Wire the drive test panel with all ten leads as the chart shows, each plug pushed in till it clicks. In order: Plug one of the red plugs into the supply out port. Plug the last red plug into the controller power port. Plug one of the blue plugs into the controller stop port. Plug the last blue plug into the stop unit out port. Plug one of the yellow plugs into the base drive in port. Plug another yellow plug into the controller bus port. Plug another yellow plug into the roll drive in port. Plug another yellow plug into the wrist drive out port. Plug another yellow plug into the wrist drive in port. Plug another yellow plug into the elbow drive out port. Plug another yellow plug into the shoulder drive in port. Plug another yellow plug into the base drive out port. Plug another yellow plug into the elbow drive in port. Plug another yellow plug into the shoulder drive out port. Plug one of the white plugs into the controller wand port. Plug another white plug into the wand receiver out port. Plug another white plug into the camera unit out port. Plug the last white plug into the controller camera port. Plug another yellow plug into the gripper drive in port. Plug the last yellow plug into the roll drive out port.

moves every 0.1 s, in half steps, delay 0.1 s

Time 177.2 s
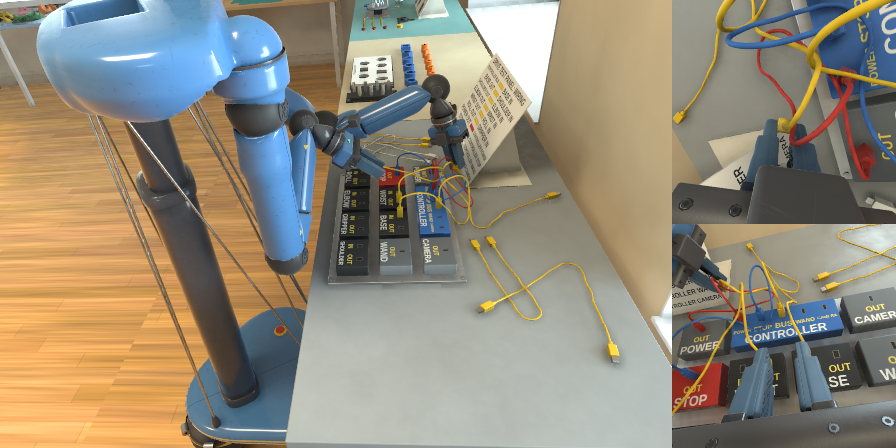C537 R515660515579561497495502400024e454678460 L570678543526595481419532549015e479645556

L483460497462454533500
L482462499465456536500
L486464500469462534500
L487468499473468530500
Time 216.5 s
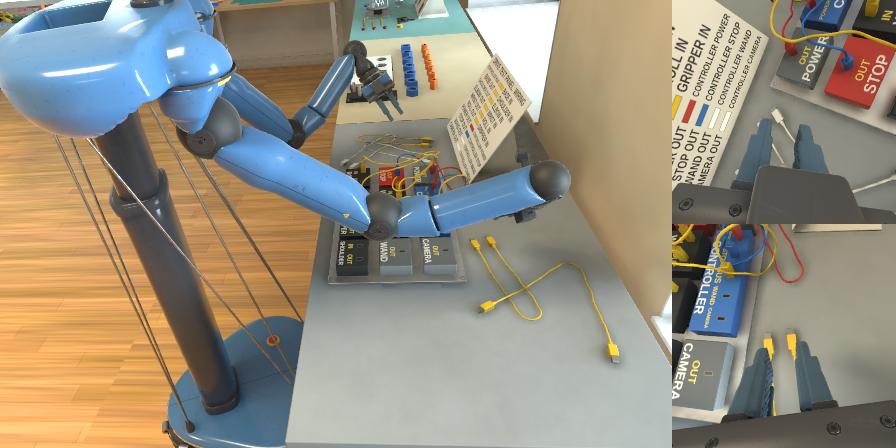C537 R582669471490576564598498517025e509641438 L534660591550576459414547483025e451660577

hold
hold
hold
hold
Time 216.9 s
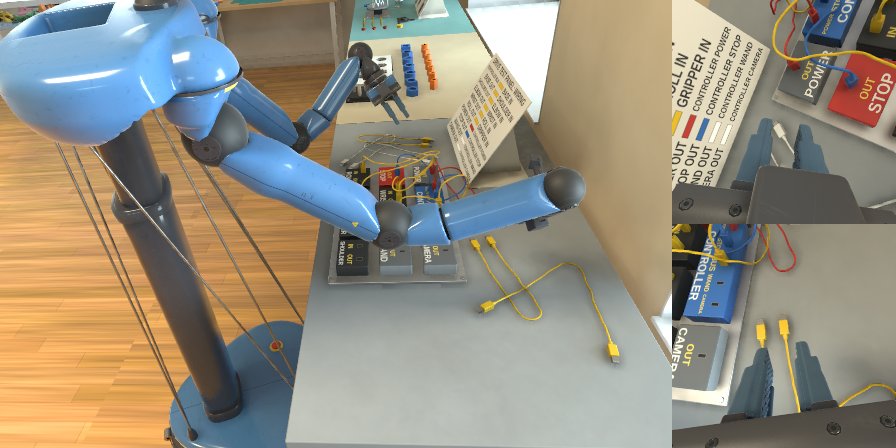C537 R585669466490576564598498517025e512641433 L537660587550576459414547483025e453660573

hold
hold
hold
hold
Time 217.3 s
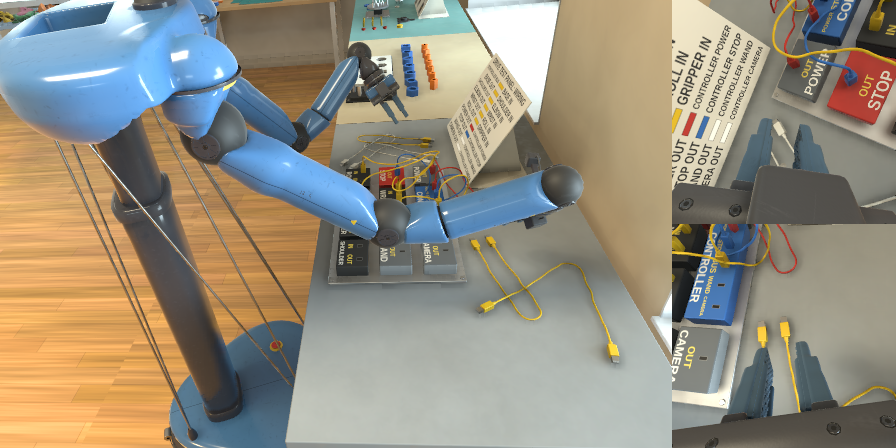C537 R584669466490577564598498517025e512641433 L537660587550576459414547483025e453660573

hold
hold
R500516503
R499540507
